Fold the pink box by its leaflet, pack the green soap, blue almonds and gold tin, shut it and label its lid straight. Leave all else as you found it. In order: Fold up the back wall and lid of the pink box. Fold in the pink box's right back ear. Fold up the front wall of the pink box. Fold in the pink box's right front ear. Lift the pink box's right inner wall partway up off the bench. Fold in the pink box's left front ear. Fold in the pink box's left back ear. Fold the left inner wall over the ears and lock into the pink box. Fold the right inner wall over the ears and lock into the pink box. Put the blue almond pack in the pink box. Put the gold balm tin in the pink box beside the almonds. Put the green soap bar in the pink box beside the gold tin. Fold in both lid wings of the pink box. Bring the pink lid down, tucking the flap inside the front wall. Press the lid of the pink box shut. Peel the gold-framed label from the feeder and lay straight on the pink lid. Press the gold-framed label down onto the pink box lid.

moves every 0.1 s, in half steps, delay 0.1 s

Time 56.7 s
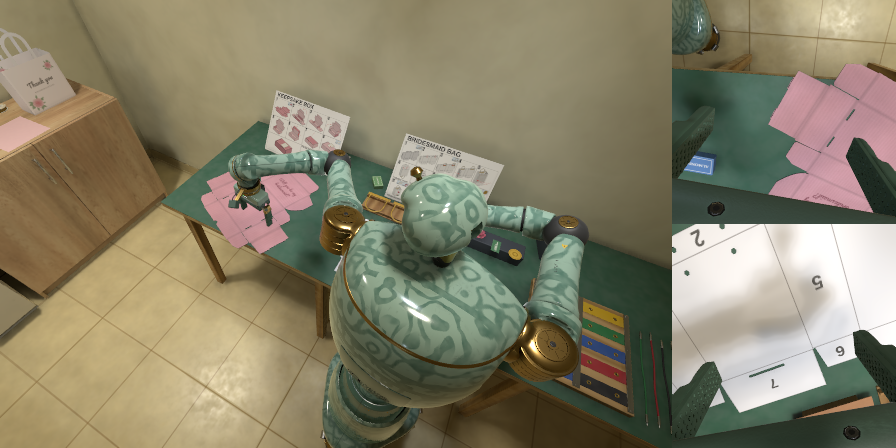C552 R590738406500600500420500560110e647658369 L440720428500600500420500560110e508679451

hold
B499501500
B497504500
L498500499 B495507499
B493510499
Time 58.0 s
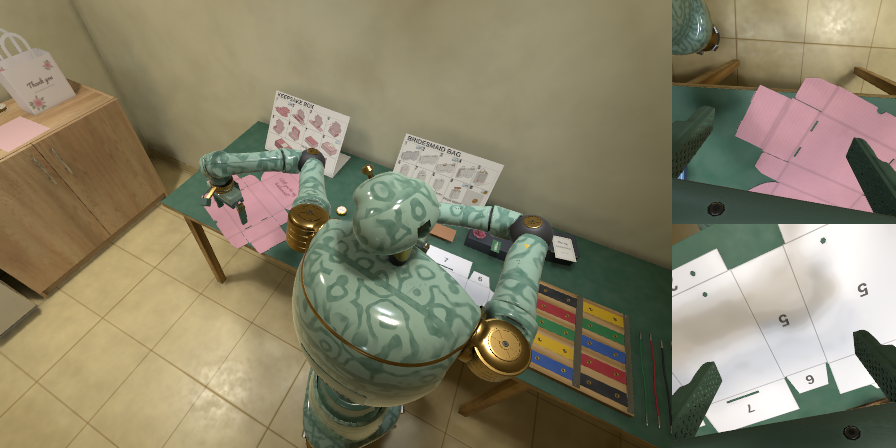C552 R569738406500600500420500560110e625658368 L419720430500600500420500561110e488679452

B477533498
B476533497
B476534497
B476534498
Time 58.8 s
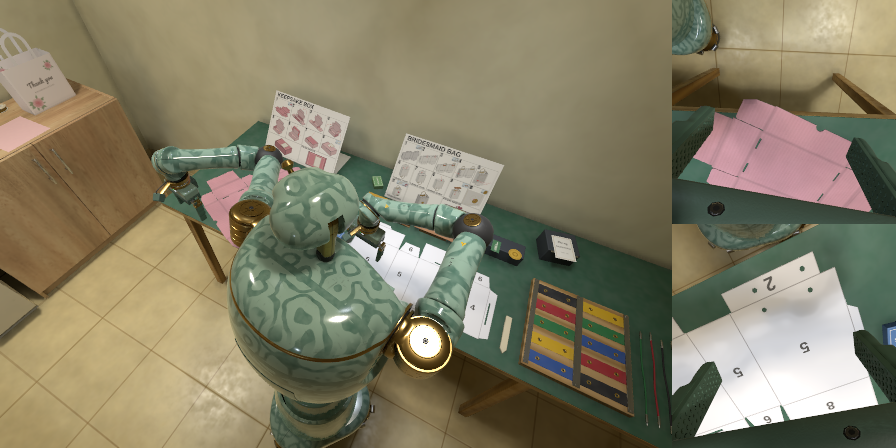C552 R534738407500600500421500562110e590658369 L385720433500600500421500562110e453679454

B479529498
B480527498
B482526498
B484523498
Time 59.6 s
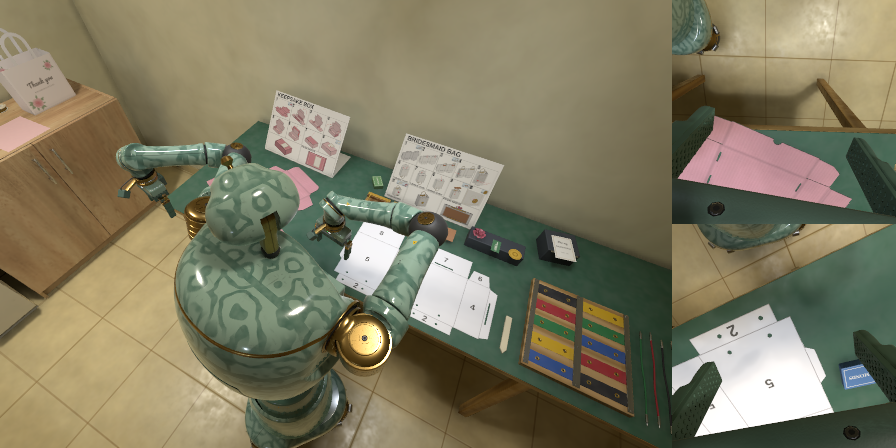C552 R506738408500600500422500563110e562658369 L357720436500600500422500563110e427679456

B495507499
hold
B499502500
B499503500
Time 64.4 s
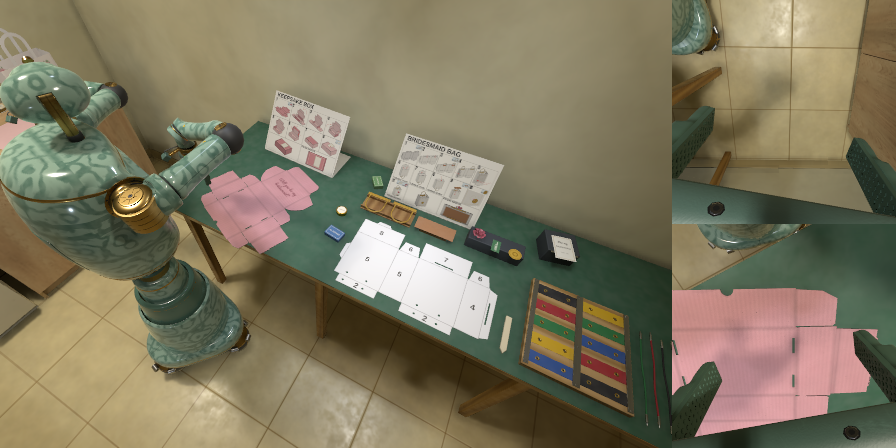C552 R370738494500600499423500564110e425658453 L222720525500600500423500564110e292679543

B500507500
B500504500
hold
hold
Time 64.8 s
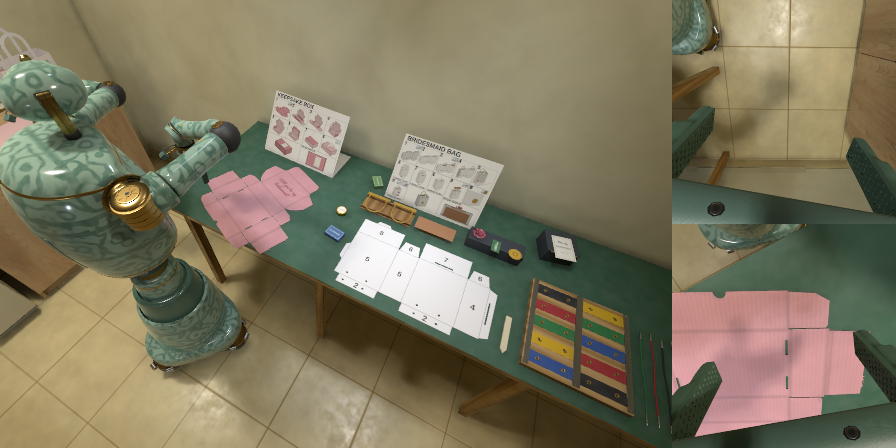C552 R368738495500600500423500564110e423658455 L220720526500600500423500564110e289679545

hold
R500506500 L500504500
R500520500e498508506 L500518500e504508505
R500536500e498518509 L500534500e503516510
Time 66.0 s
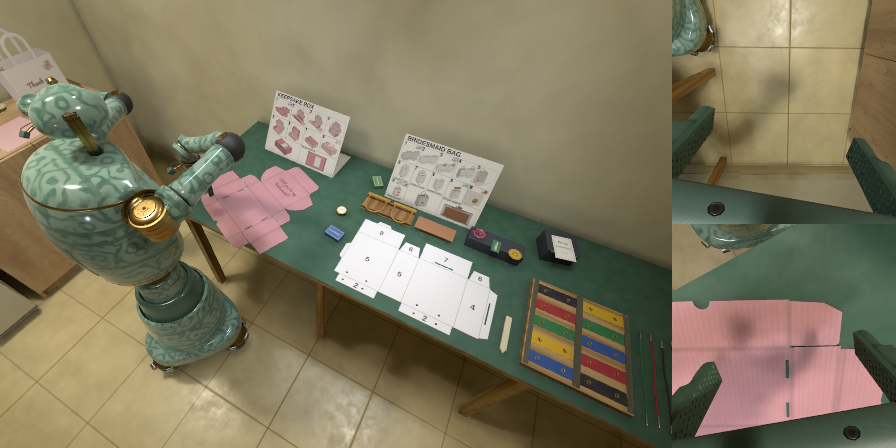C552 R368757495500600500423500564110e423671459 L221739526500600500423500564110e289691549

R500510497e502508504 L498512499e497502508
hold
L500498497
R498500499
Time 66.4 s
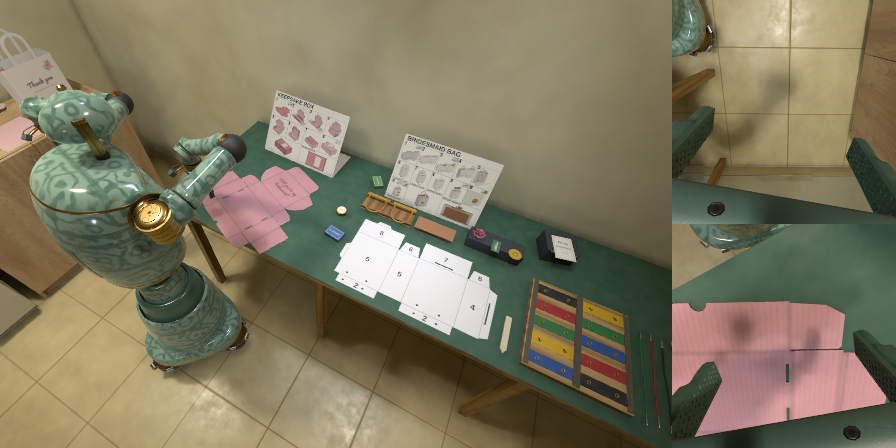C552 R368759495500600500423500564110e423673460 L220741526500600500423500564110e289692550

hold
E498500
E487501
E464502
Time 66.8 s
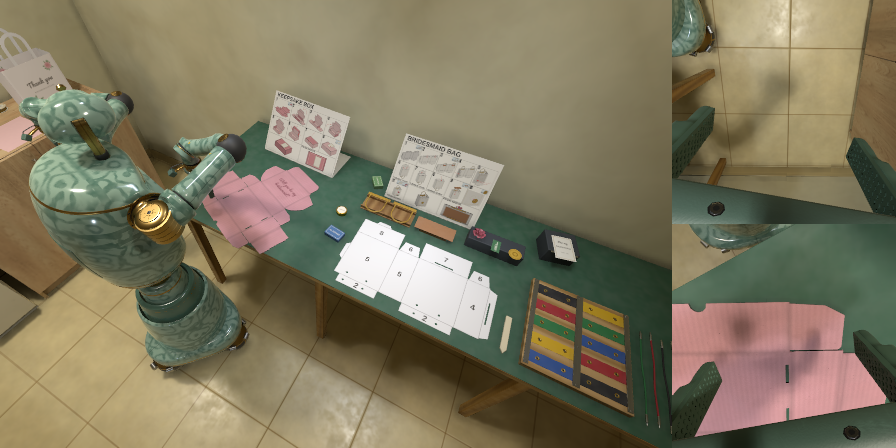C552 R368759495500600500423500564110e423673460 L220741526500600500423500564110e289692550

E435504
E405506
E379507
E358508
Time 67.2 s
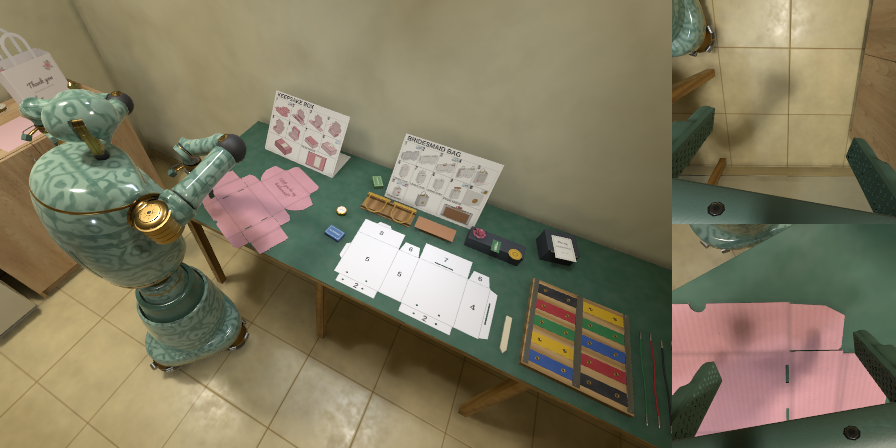C552 R368759495500600500423500564110e423673460 L220741526500600500423500564110e289692550

E344509
E338510
E341510
E351509
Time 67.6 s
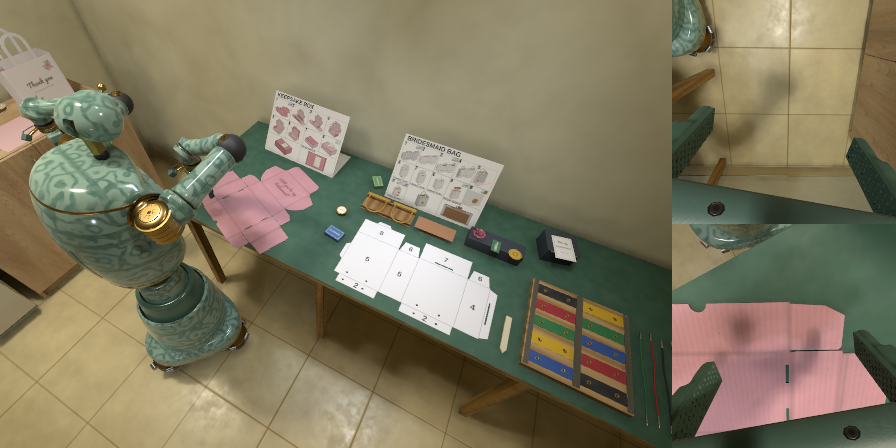C552 R368759495500600500423500564110e423673460 L220741526500600500423500564110e289692550

E369507
E393506
E423504
E455503
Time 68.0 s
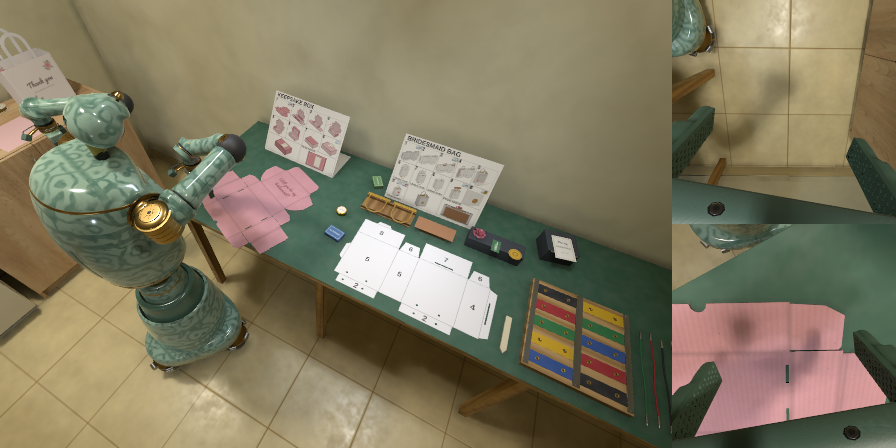C552 R368759495500600500423500564110e423673460 L220741526500600500423500564110e289692550

hold
hold
hold
hold
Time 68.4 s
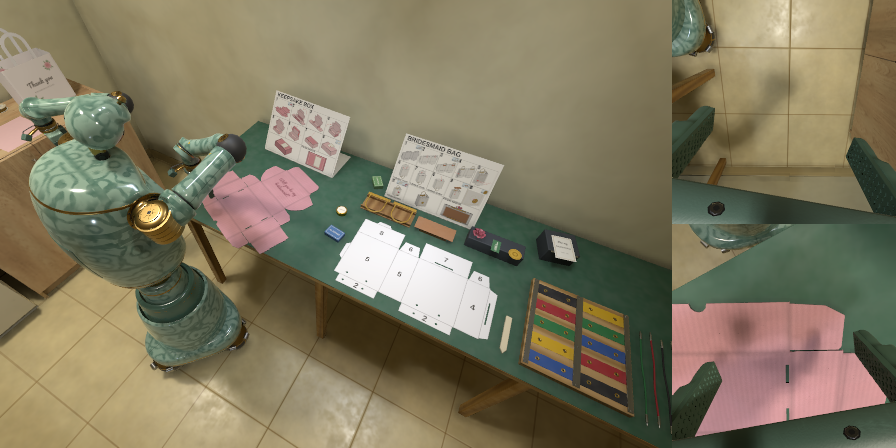C552 R368759495500600500423500564110e423673460 L220741526500600500423500564110e289692550

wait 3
R498498499499502502500
R488498500497506508500
R478498500497512515500e509510497
R467496503495520523500e512518496
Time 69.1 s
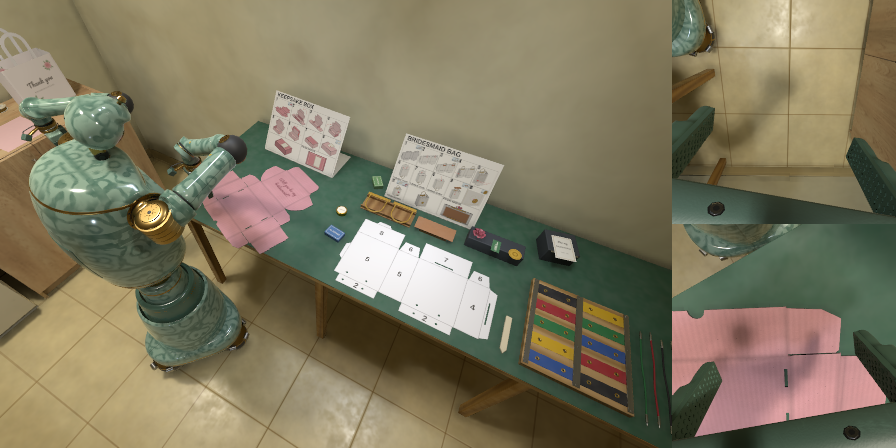C552 R367759495497600499425499566110e424674460 L220741526500600500423500564110e289692550

R456492505491528532500e519530493
R449486510489536540500e523538491
R444480517485544545500e525544487
R441468526483552553500e527552484
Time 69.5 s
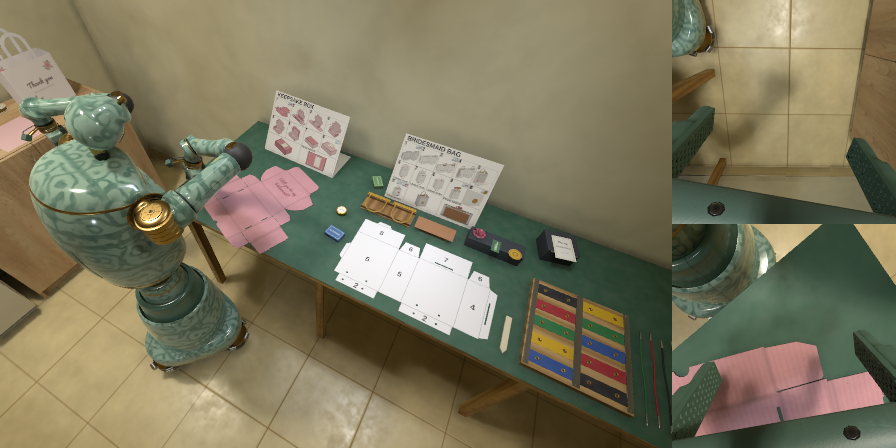C552 R356757497469595495446487583110e427680459 L220741526500600500423500564110e289692550

R445456538477560561500e530560479
R458446554471566567500e532568473
R478438571467574574500e530574467
R505434589461582579500e530580460
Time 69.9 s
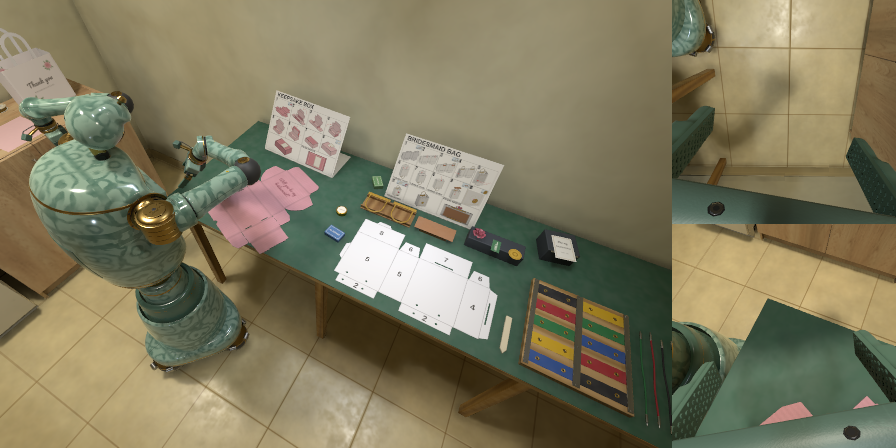C552 R345746507429570504497492600110e433692455 L220741526500600500423500564110e289692550

R541436602454588582500e527584453
R587450613448592588500e524588444
R635472615443596592500e519588436
R682504609438600596500e517588430
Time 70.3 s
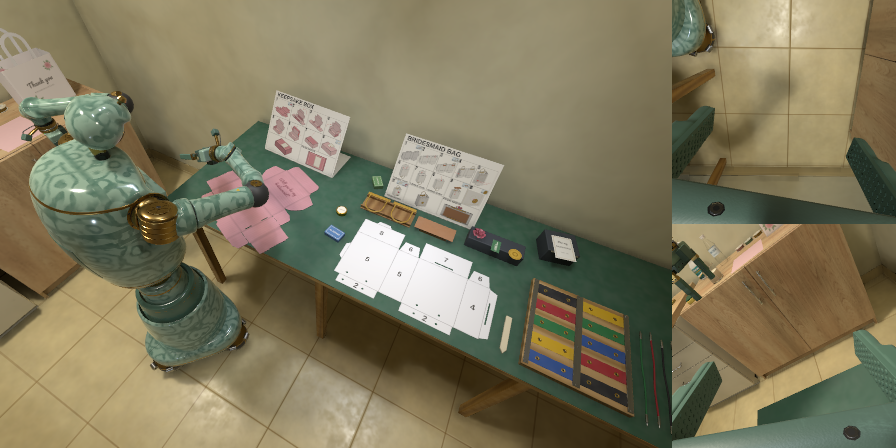C552 R355735527412531537546535581110e439709445 L220741526500600500423500564110e289692550

R713538587438600596500e510580428
R728566559441596595500e505570429
R720580532447592590500e501554439
R695584511453584581500
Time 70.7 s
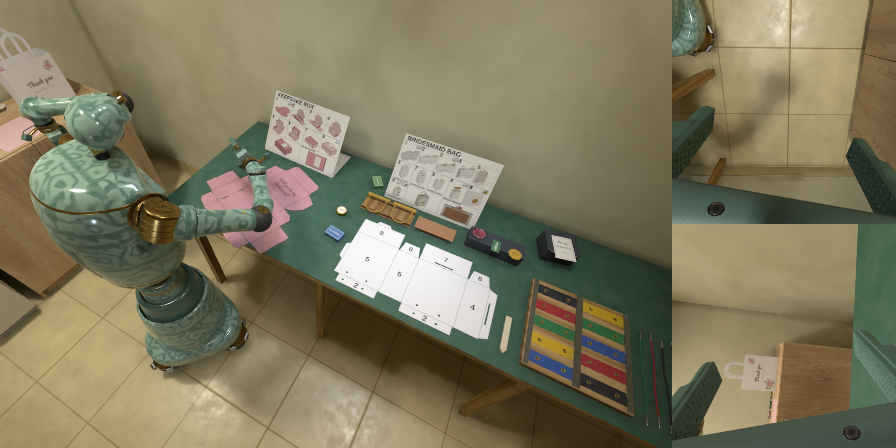C552 R405744547454507588528596507110e442725430 L220741526500600500423500564110e289692550

R655572499456572572500
R614556497460562562500e502506489
R575536501462552552500e501496506
R540524500460540543500e503484518
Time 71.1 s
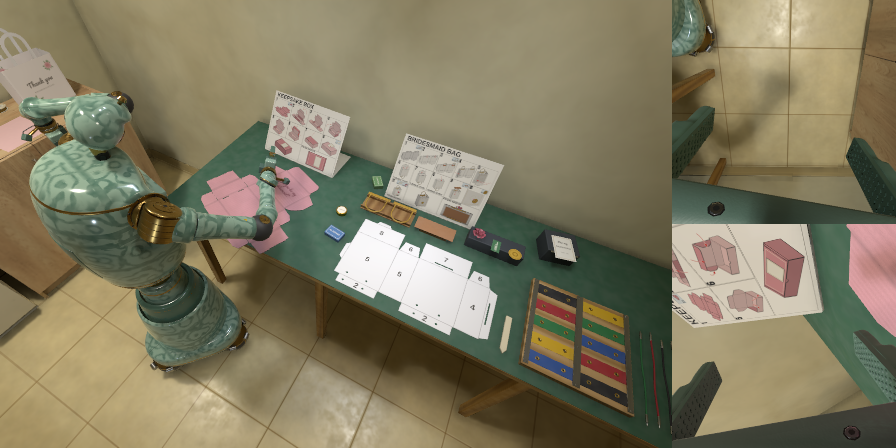C552 R434757548492522597477594477110e442730424 L221741526500600500423500564110e289692550

R514512497460532536500
R494510491458524532500
R480508483456518529500e507462530
R473504471452512524500e506462528
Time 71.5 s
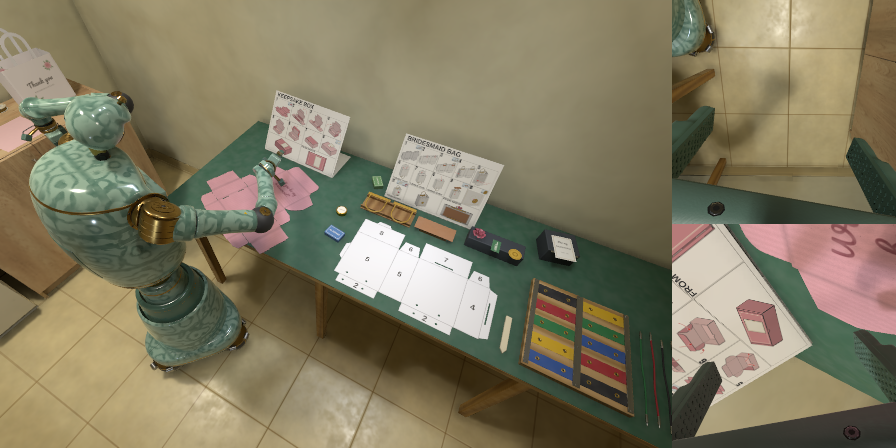C552 R438762547506554584441569459110e443724428 L220741526500600500423500564110e289692550

R469502459451508521500
R471500448452504519500
R480498439451504516500
R498496430453506515500
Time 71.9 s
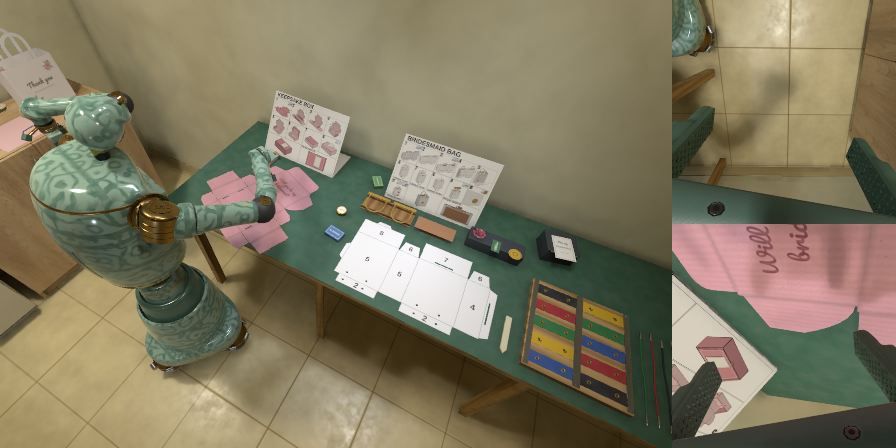C552 R432762539500578563429545445110e445716433 L220741526500600500423500564110e289692550

R517494421455510511500
R538496415457516508500e516474486
R557498411461520506500e520482477
R572498411466524504500e522484469
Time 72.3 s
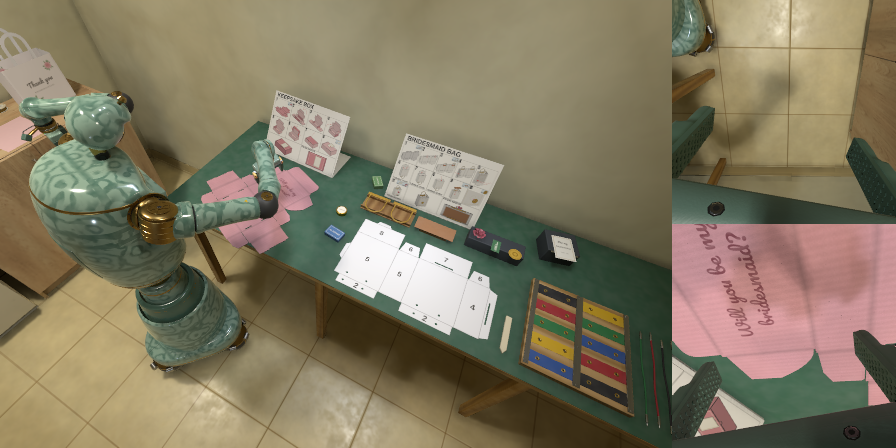C552 R437762519496595530420515442110e448709432 L220741526500600500423500564110e289692550

R578498412470528502500e522486466
R578498415473530502500e520488465
R571498422477528499500e517490466
R559498433482524498500e514492471
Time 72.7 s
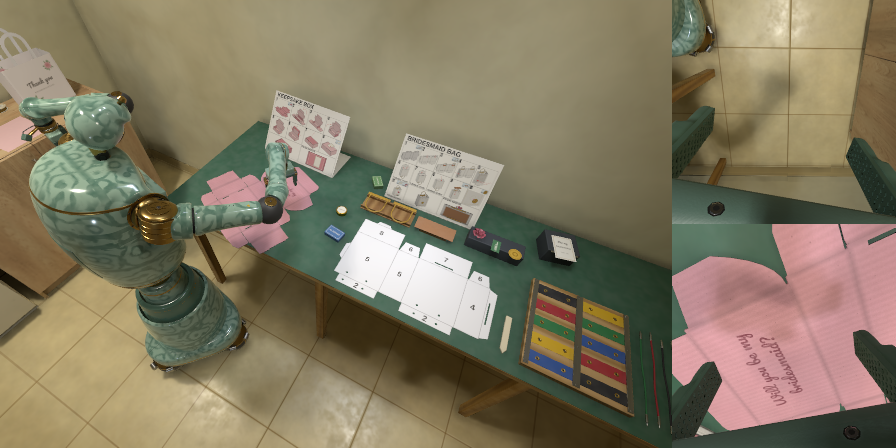C552 R453761500498600509409502458110e453706424 L220741526500600500423500564110e289692550

R545498448487518499500e511494476
R531498463491512499500
R516498482494506498500
R506498494
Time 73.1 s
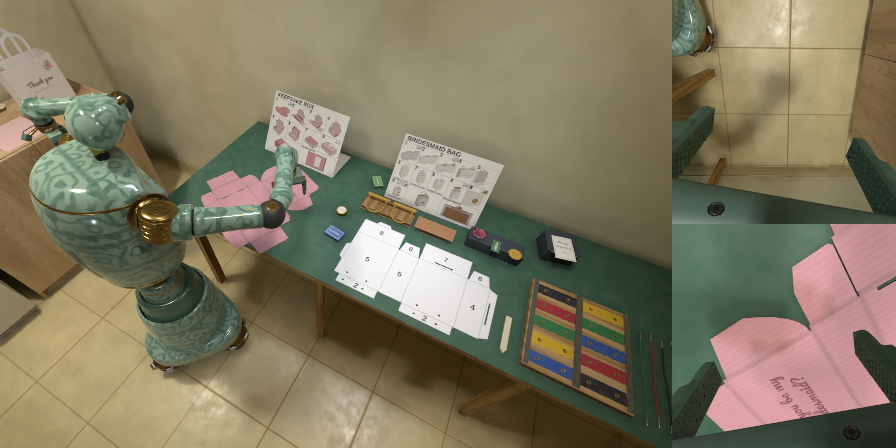C552 R462761490500600501405500469110e456705418 L220741526500600500423500564110e289692550

hold
hold
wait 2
L497498498499502502500
L493496496498504503500
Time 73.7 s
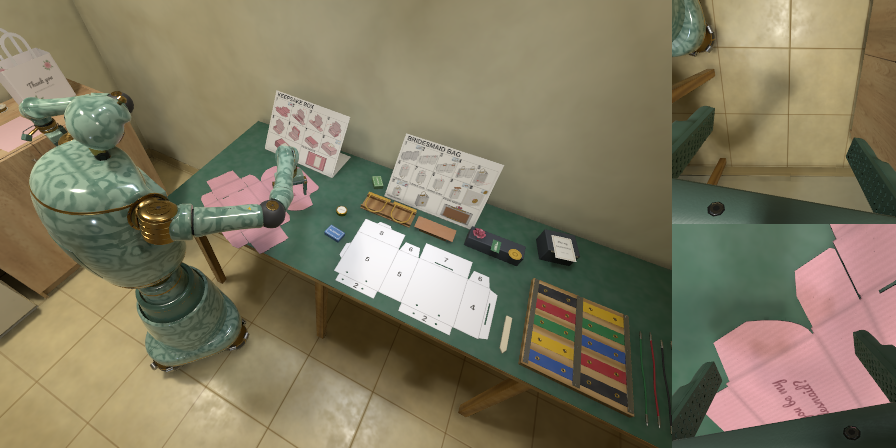C552 R462761490500600500405500469110e456704418 L220741526500600500423500564110e289692550

L491494492496506507500
L488490490492510509500
L485488486491514511500e506522499
L482484484488516511500e504528498
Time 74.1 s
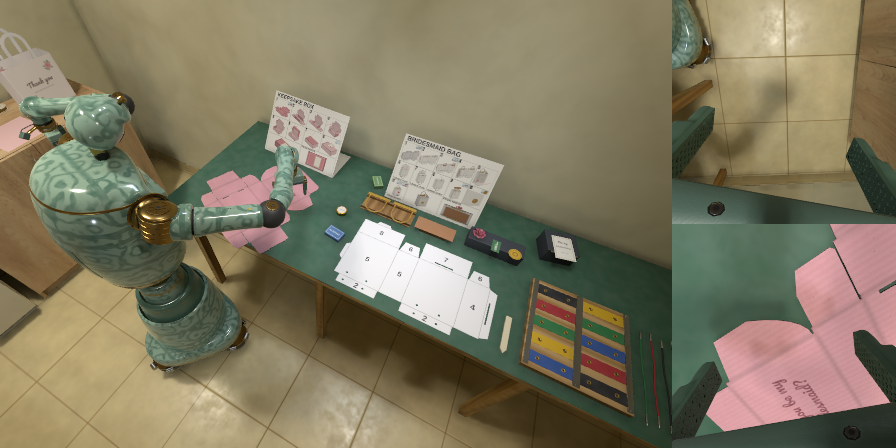C552 R462761490500600500405500469110e456704418 L219740525496600497426499567110e289694550

L479480484486516515500e507528497
L478478483484520518500e508530495
L477474480481524519500e507536493
L474470481476524518500e505540492
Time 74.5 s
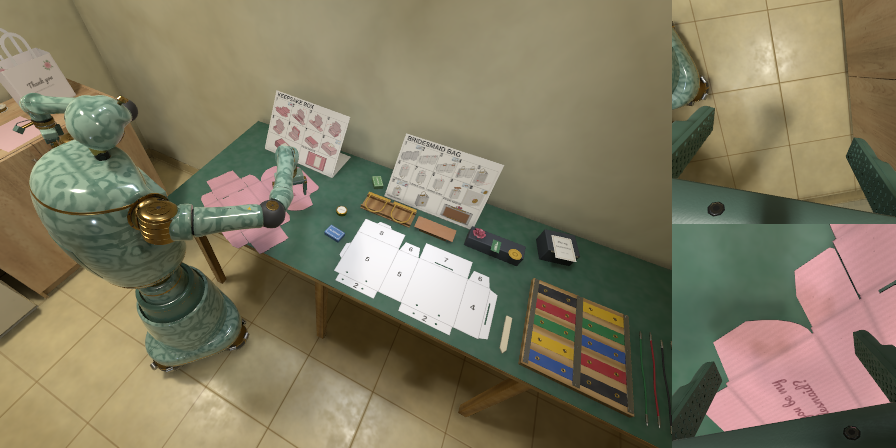C552 R462761490500600500405500469110e456704418 L214736521483598487437499578110e291700550

L472466480474526519500e505542492
L472460480470530521500e505546489
L473454483467532522500e505552484
L475450487464532522500e503556481
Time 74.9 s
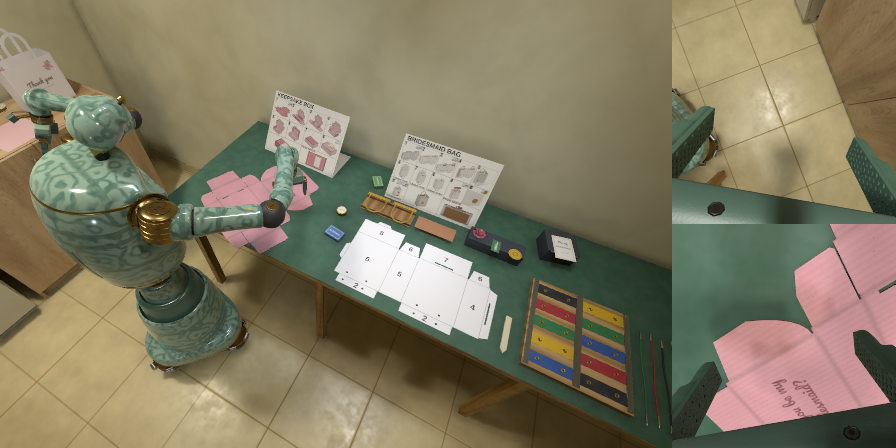C552 R462761490500600500405500469110e456704418 L208728517465590474454508588110e292709548

L477448488460534522500e502558478
L479442491454536523500e500562474
L483438496450536523500e497564467
L489436502445534522500e493566462
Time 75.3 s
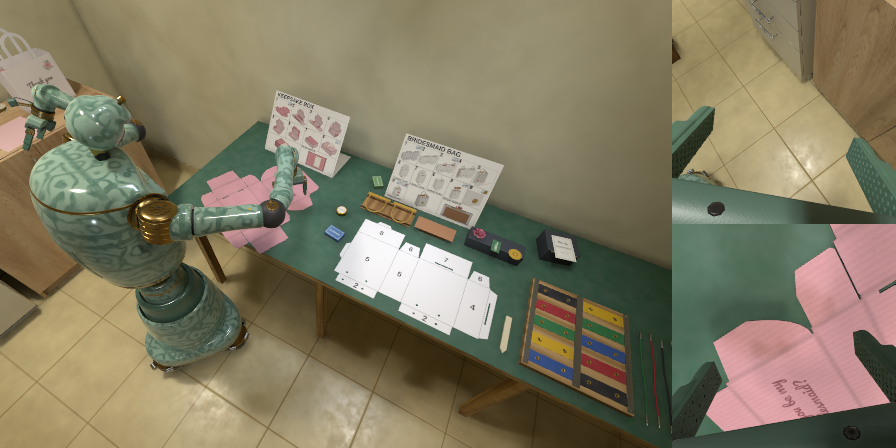C552 R462761490500600500405500469110e456704418 L204716515442571461475531592110e292722543

L493434507441534522500e492568457
L499434513434532522500e486568451
L506434520429530521500e483568444
L513438528427530522500e478566438
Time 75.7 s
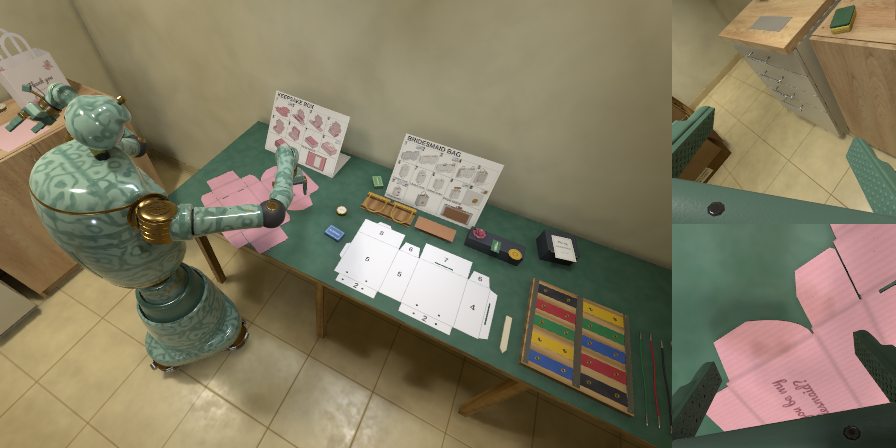C552 R462761490500600500405500469110e456704418 L202703516423544453489562578110e290736534

L521444535425526521500e475564432
L526450541419522522500e469560426
L533456545415520521500e465556418
L541466550412516522500e460550410
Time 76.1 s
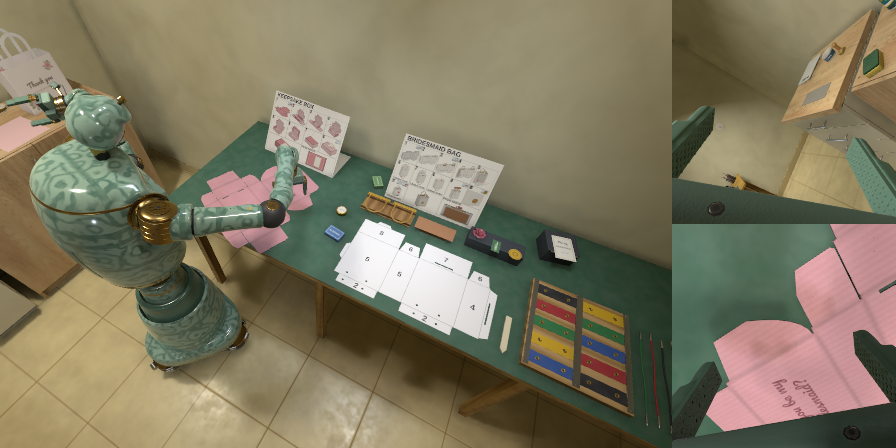C552 R462761490500600500405500469110e456704419 L207688525409498459487596525110e285750519

L546478554410512525500e457542404
L553492555410508530500e453536399
L563506557411504535500e448526396
L578518560419504541500e444514395
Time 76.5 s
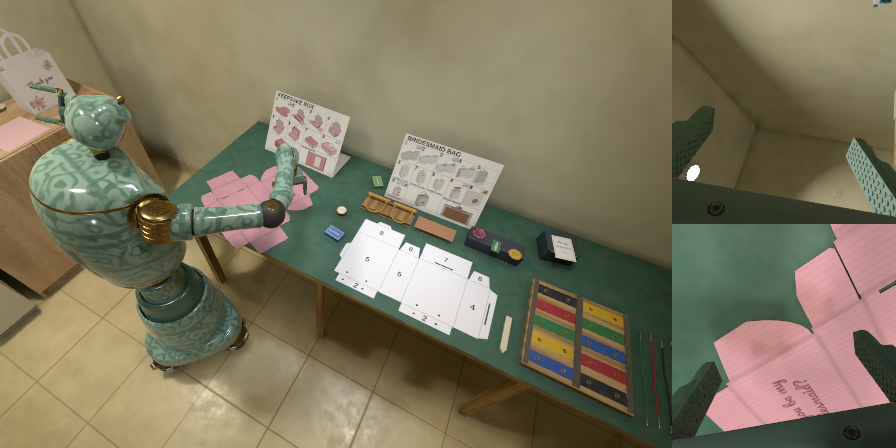C552 R462761490500600500405500469110e456704419 L218683537410459483468586461110e276760498

L606530561435514549500e439500399
L641540555468534553500e440488416
L666546538505558548500e447482445
L681544518527582539500e456482472
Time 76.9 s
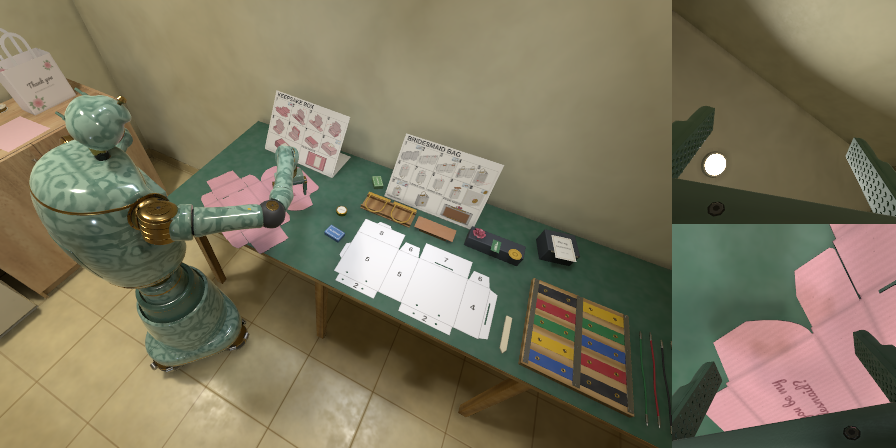C552 R462761490500600500405500469110e456704418 L238688549428432515443547433110e263761477

L680538501535596530500e465484492
L673530490532604521500e475488505
L665524487524608515500e486492515
L664518489516610512500e495498526
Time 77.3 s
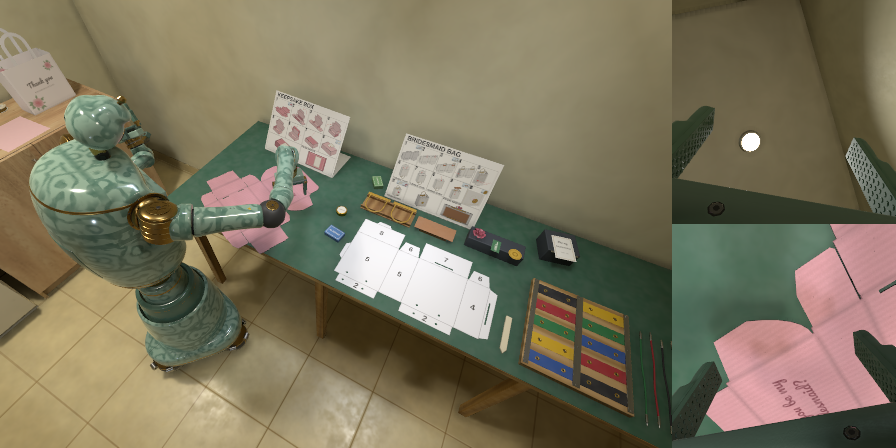C552 R462761490500600500405500469110e456704419 L281699551470411535405532500110e256757473

L667510491509612508500e506500542
L671504493501612506500e515502557
L676500489496614507500e523500572
L681500481493614507500e528496587
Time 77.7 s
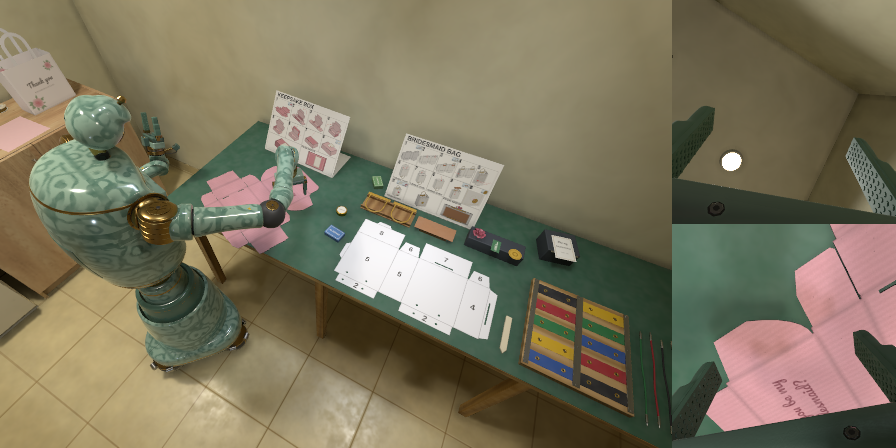C552 R462761490500600500405500469110e456704419 L318703549508408539436525572110e258758481

L683504467488614511500e534488598
L678512455485612519500e534478603
L667524448484608528500e532466606
L650540444481602538500e530456605
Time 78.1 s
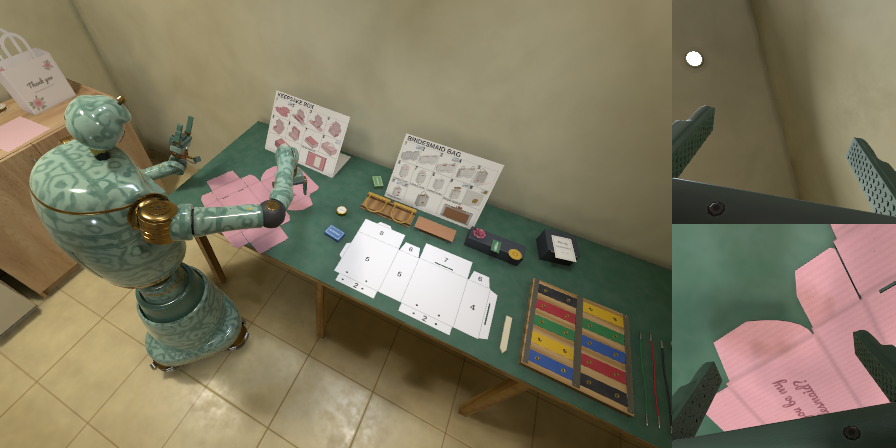C552 R462761490500600500405500469110e456704419 L357705542544414525508532595110e267756500

L631554448475590546500e526448597
L616562460473576554500e526440593
L606562475471562560500
L598552492471544564500
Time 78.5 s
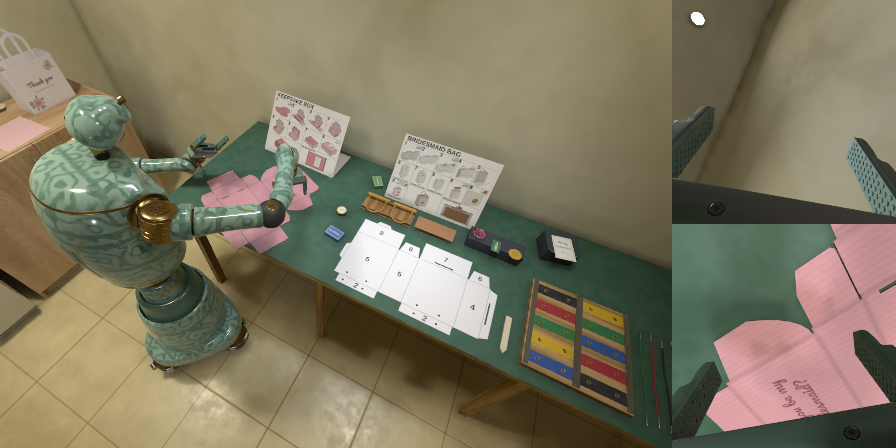C552 R462761490500600500405500469110e456704419 L384715532573432501549553569110e274747520

L588536500474526562500
L576518496479516558500e538436560
L564506489484512554500e538434555
L552504479491510551500e538440544
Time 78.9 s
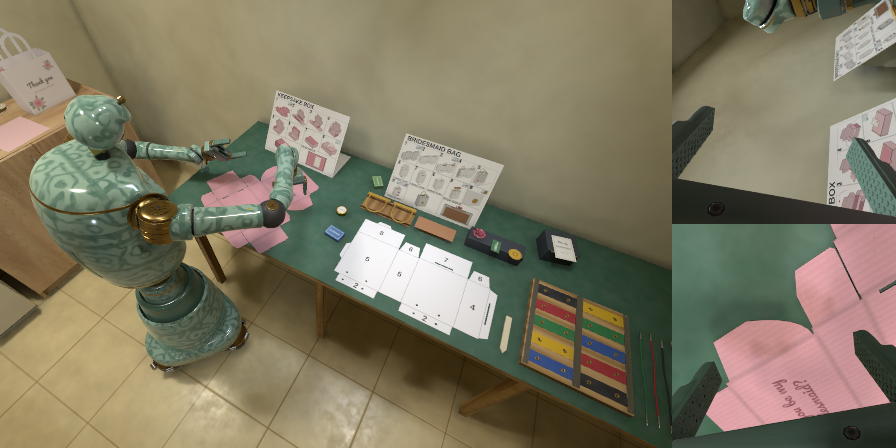C552 R462761490500600500405500469110e456704419 L405727529594469488533585541110e282734534

L538504470494510551500e537444535
L525506461498512548500
L511514453502514549500
L498524451505514548500e532452521
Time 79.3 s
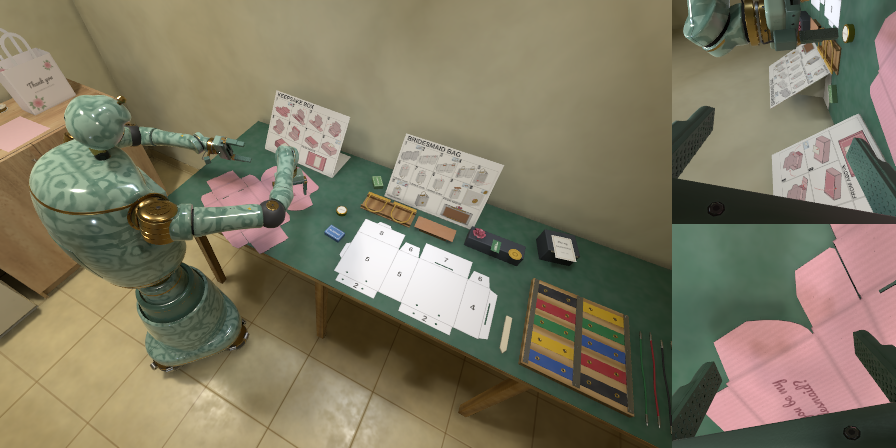C552 R462761490500600500405500469110e456704419 L416729523597510480497594534110e290722542

L486530451510514547500e529462514
L475536451513514546500e529462514
L467540455516516546500e528462511
L461544461521516542500e526466507
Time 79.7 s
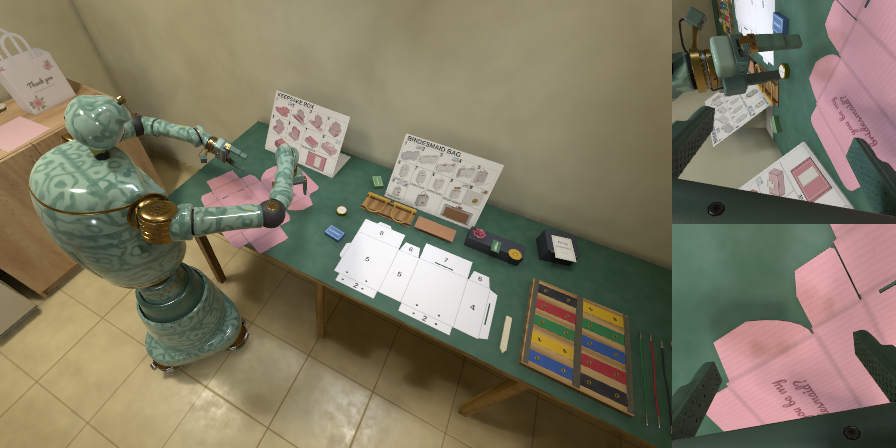C552 R462761490500600500405500469110e456704419 L413736512585545473468585541110e297713546

L455544466523516538500e526470505
L453544473524516537500e527478503
L453542481525516535500e525482502
L452538486526516531500e523484501
